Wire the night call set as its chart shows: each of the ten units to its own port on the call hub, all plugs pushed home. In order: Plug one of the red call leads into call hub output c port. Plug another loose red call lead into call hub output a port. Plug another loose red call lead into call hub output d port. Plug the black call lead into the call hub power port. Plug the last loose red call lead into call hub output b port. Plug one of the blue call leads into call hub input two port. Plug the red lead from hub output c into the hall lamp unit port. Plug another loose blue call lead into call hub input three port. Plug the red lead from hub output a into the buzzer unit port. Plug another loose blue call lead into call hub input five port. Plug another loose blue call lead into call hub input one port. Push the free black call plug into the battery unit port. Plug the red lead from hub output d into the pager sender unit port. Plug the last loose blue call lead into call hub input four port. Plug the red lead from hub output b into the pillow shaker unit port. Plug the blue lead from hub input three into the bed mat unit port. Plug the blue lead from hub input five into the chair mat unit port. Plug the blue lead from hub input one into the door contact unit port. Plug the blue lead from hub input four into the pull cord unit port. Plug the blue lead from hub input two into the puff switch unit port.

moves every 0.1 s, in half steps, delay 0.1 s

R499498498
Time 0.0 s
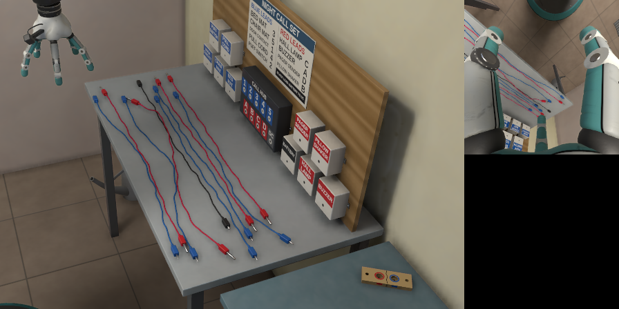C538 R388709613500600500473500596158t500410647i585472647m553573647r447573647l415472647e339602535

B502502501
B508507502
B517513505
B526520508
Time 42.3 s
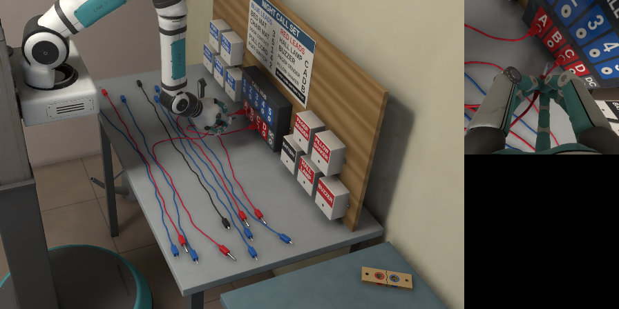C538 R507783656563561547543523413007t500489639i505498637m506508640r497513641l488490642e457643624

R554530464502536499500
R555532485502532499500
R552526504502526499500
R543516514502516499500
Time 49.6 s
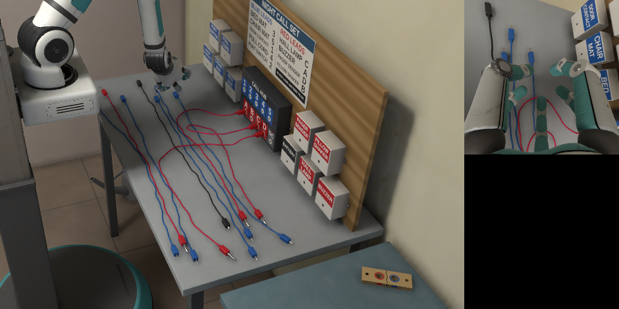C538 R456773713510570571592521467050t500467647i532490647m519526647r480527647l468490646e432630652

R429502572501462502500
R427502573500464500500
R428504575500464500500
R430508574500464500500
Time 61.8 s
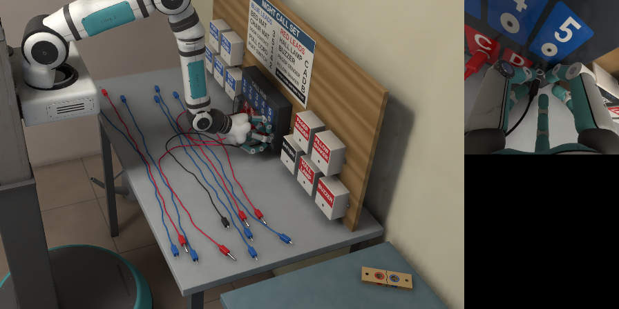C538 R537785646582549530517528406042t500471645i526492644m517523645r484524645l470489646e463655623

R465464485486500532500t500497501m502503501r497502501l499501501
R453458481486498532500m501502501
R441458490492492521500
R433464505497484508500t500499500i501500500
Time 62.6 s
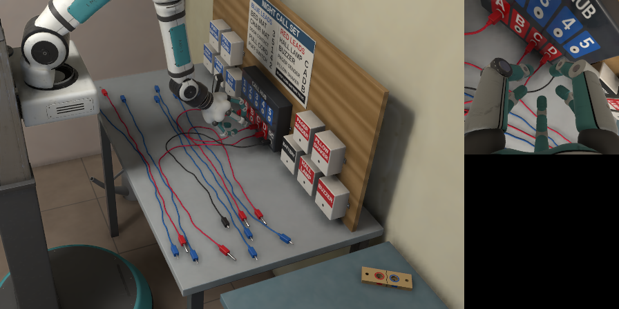C538 R509773652562568539534521408049t500467646i531490647m519526647r481526646l469490647e448631622

R417494560500466500500
R418494562500466500500
R417496560501466502500
R417498560501466502500
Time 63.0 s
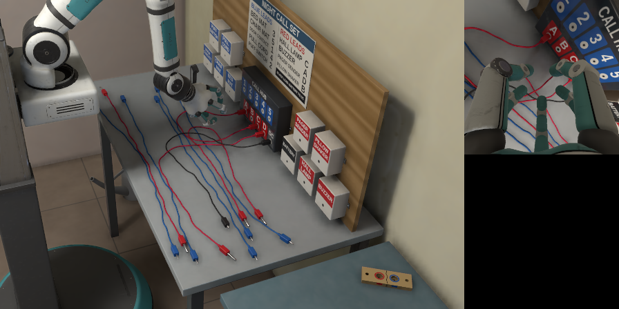C538 R491773666550569553556521420049t500467646i531490647m519526647r481526646l469490647e444629628

R417498560501466502500
R417498560500464500500
R414500559500464500500
R414500559500466500500
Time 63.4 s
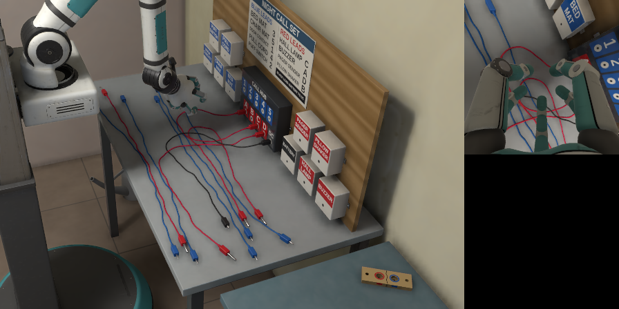C538 R473773679535569563574521436049t500467646i531490647m519526647r481526646l469490647e440628635

R415500556501466502500
R415498556501466502500
R415498554501466502500
R412498553500466500500
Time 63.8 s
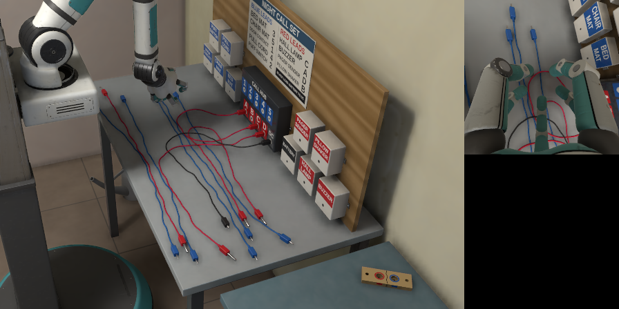C538 R454773692518570569588521456049t500467646i531490647m519526647r481526646l469490647e435628643

R414500552500466500500
R412500553501466502500
R413500551501466502500
R410500550500466500500
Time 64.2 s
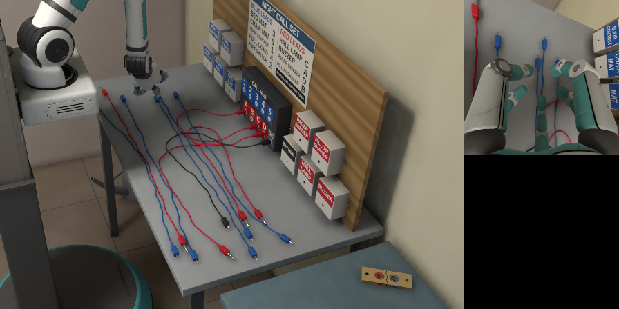C538 R435773705500570571596521479049t500467646i531490647m519526647r481526646l469490647e428628653

R410502550500466500500
R411504551501464502500
R413506551499466503500
R414508548498466501500
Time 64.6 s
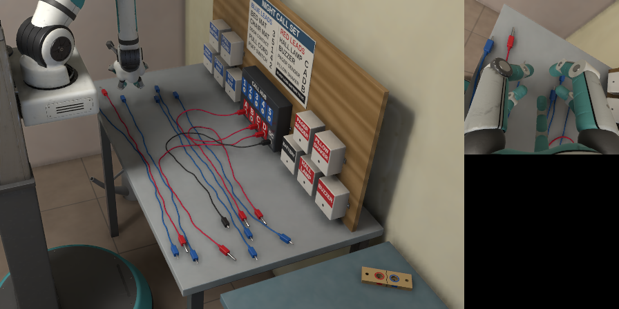C538 R415774716482571569598521504049t500467646i531490647m519526647r481526646l469490647e419629662

R418512546500468500500
R427516542501472502500
R443522533501476502500
R460524524500482500500
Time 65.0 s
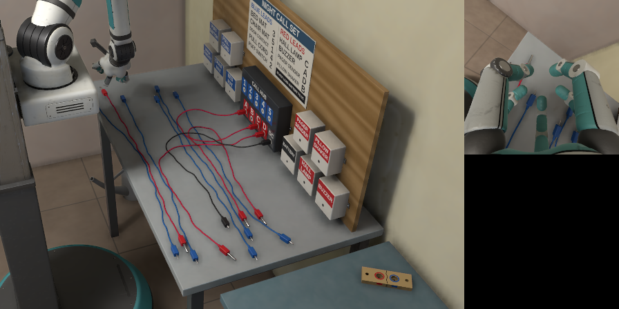C538 R399778726468571563595522525049t500467646i531490647m519526647r481526646l469490647e412634670

R479516511500490500500
hold
hold
hold
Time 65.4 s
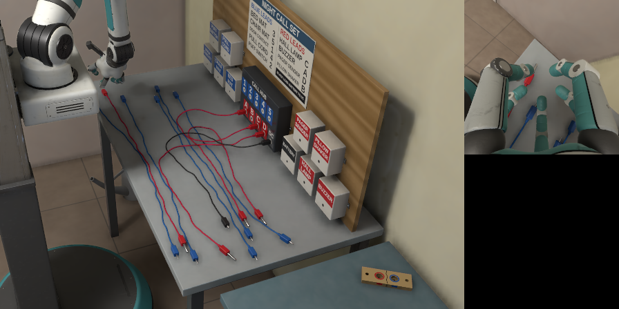C538 R396781727465571561593522529049t500467646i531490647m519526647r481526646l469490647e411636672

R494512507501496502500
R487528514503492501500
R482544519502488499500
R482550519500486500500
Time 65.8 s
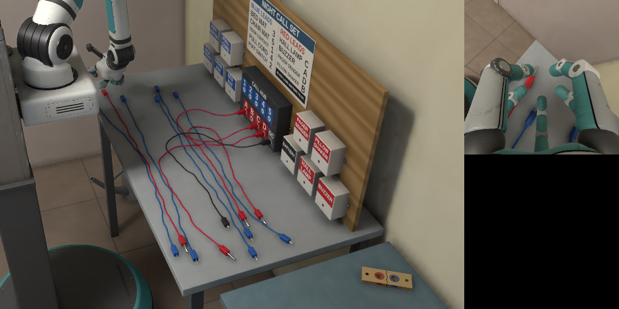C538 R394786730461570560592522534049t500467646i531490647m519526647r481526646l469490647e412642677

R490550511500488500500
R496544502501492502500
R499534498
R499522498
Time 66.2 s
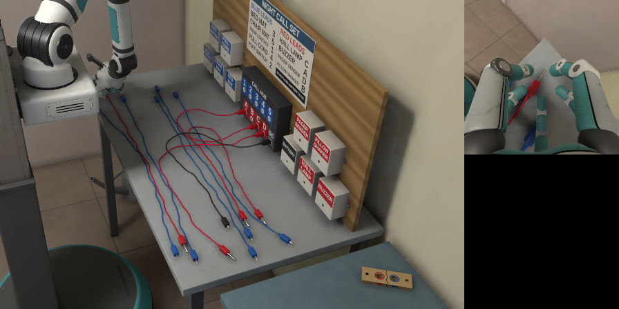C538 R393796732457570557589523540049t500467646i531490647m519526647r481526646l469490647e414652682

R498510496
Rt500501500i498500500m499498500r500499500l501501500
R499502494t500505500i495501500m497496500r501496500l505502500
R499502494t500508500i492503500m495493500r503493500l508503500
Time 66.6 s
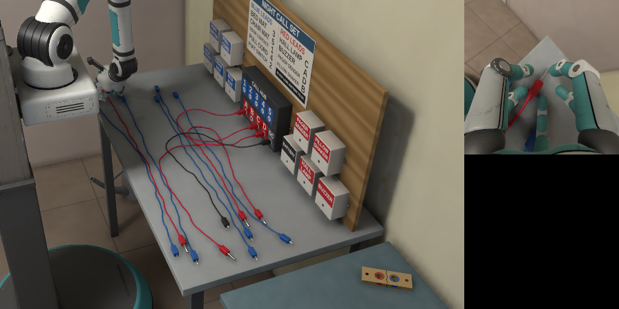C538 R392798732457570557589522540046t500468646i530490647m518525647r483525646l470490646e414653683

R501504493t500510500i490503500m494491500r505491500l510504500
R501504493t500511500i489504500m493490500r505491501l511504500
Rt500505500i497501499m499498499r501498500l503501499
Rt500505497i491503494m494492494r504492495l510504494
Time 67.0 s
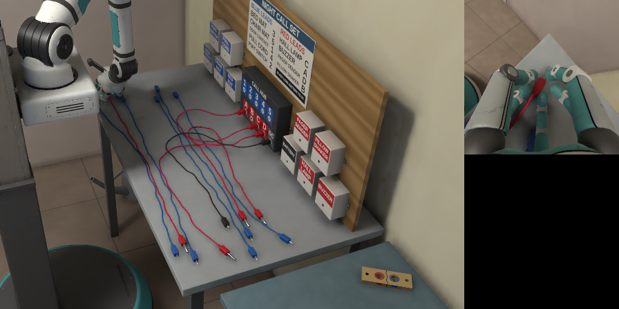C538 R393799731457570557589522540025t500480646i519494647m512516647r489518647l479492647e415654683

R499498498502500499500t500512491i479507485m487482485r512481485l522509484
R498496496t500516488i476508482m485479482r514477481l526510481
R498490496t500517488i476508481m485480481r514475478l527513478
R499480498t500515490i480507483m485480480r512475478l526516477
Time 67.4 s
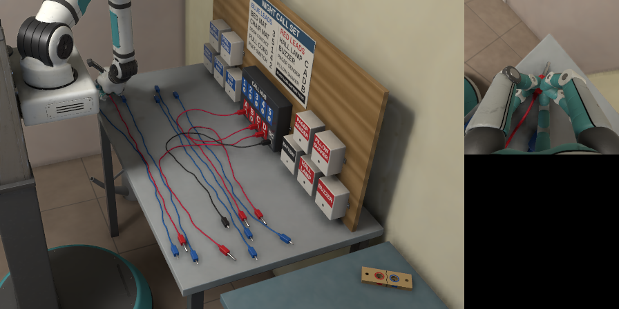C538 R393798731457570558589522540007t500488640i506497637m506508639r497513641l488490642e415653683

R501470497i482507485
R502462495t500513491m485481481
R503456492
R503456492
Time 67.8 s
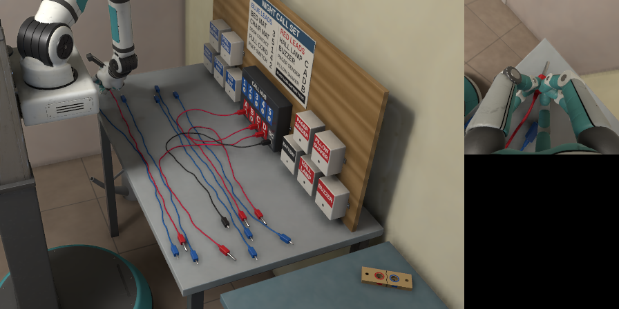C538 R393791730457570558589522540007t500489639i505498637m507507639r498513641l488490641e414646679

R501472493
hold
R499498498
hold
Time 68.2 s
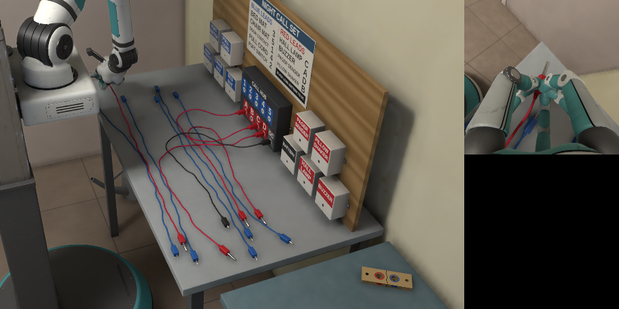C538 R394788730457570558589522540007t500489639i505498637m507507639r498513641l488490641e413643677

hold
R502496499
R522490506500504500500
R543482514500510500500
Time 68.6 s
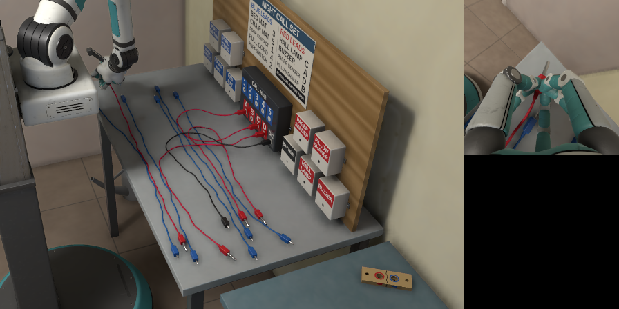C538 R395787731458570558589522539007t500489640i505498637m507507639r498513641l488490641e414643677

R565476520500518500500
R578472525502524499500
R587470526502530499500
R590472522502534499500
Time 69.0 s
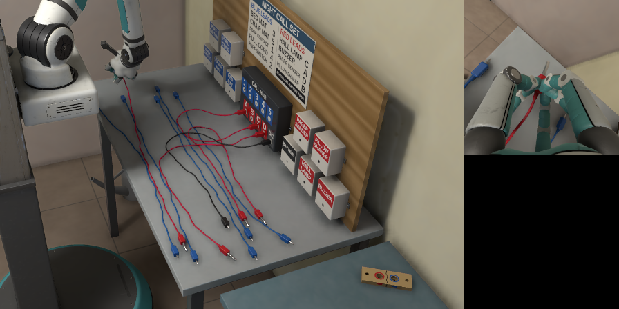C538 R412782736468569564595522523007t500489640i505498636m507507639r498513641l488490641e419640672

R593472519504536498500
R593474514504538498500
R595478507502538499500
R596482500502536499500
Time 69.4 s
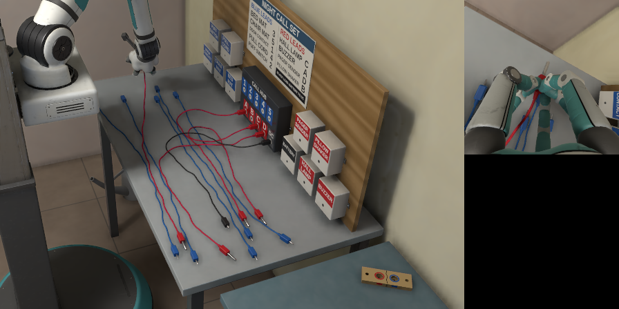C538 R433777740487568572598522497007t500489640i505498636m507507639r498513641l488490641e423637667

R596484491502536499500
R597488482501536497500
R595492472501538497500
R590496461504538498500
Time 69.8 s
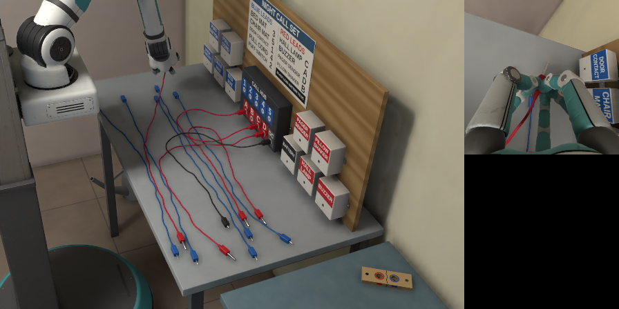C538 R455774736507568573593521471007t500489640i505498636m507507639r498513641l488490641e428636663

R584500448504536498500
R577502436502536499500
R567504428502538499500
R559506420501538497500
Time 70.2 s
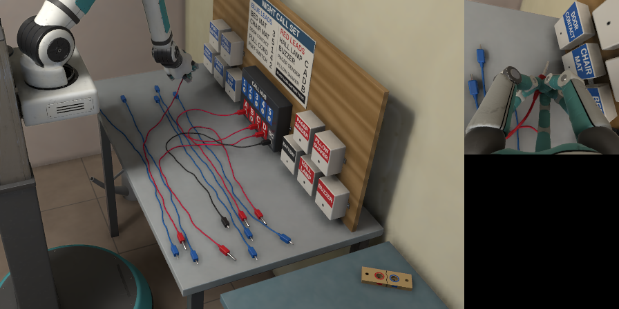C538 R472775724527566570582522448007t500489640i505498636m507507639r498513641l488490641e433636658

R550508413501536497500
R544508409502536499500
R540510406502538499500
R540510406502538499500
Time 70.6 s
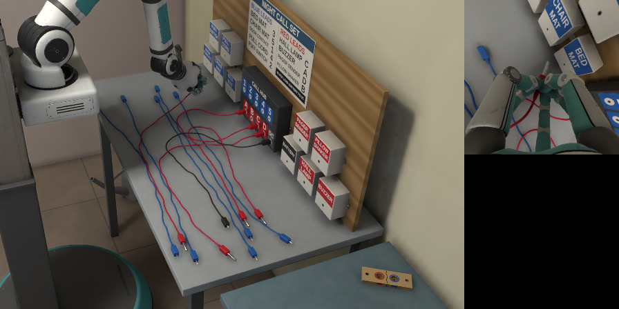C538 R483777704545565561565522428007t500489640i505498636m507507639r498513641l488490641e438637653

R541510408502536499500
R542512410501536497500
R544516411501536497500
R548520414502538499500
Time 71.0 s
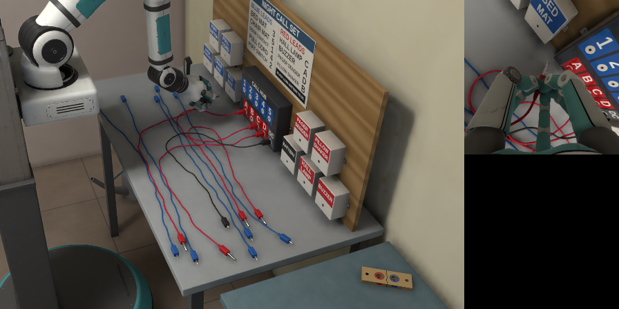C538 R493780685560564548544523413007t500489640i505498636m507507639r498513641l488490641e444639648

R557528430502538499500
R563534449502534499500
R562534478500528500500
R557528501500522500500
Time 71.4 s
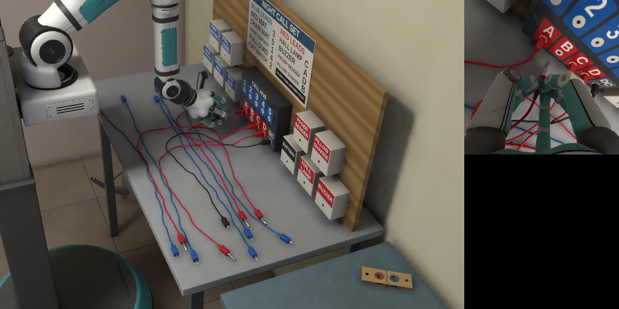C538 R506788673570564532521524405007t500489640i505498636m507507639r498513641l488490641e451647646

R545518513500512500500
R533508512
R518502505499502498500
hold
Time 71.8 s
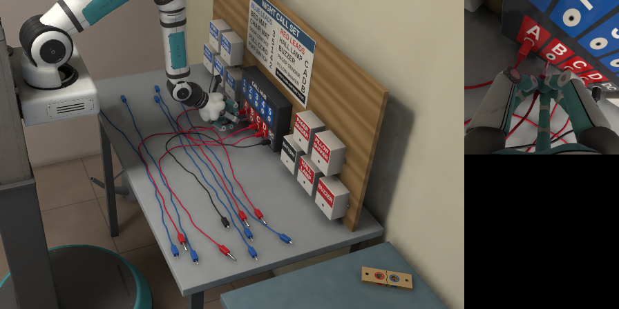C538 R514791675572563528516524404007t500489640i505498636m507507639r498513641l488490641e452651648

hold
hold
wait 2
R506498499
R510498502
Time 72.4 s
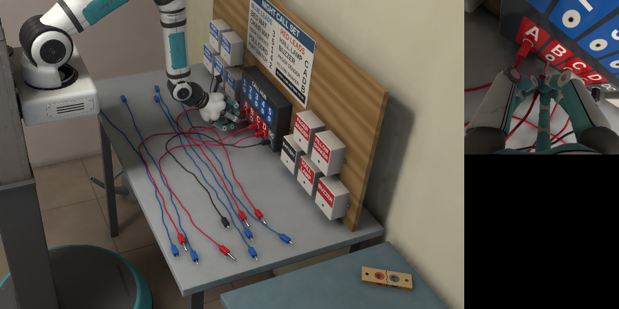C538 R514791676572563528516524404007t500489640i505498636m507507639r498513641l488490641e452651648

R510498502
R507498501
R507498501
R510496502
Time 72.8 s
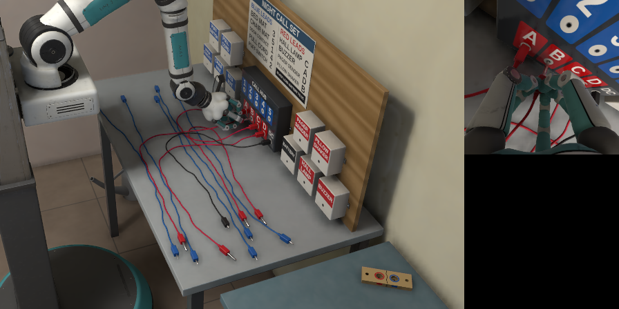C538 R516791677572563528516524404007t500489640i505498636m507507639r498513641l488490641e452651648

R512496503
R510498502
R504500500
hold
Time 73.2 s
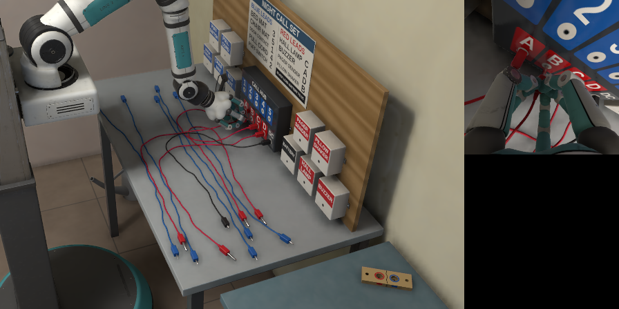C538 R518790677572563528516524404007t500489639i504498636m507507639r498513640l489490641e453652648

hold
R502498499
R504498500
R510498502
R512498503
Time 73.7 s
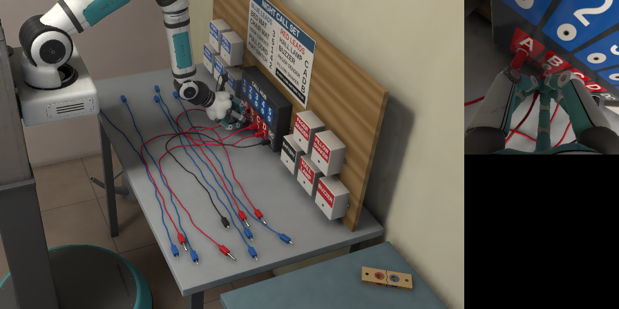C538 R519791678572563527516523404007t500489639i504498636m507507639r498513640l489490641e453652648

R516496506502500499500
R516498506
R518498505
R520496507
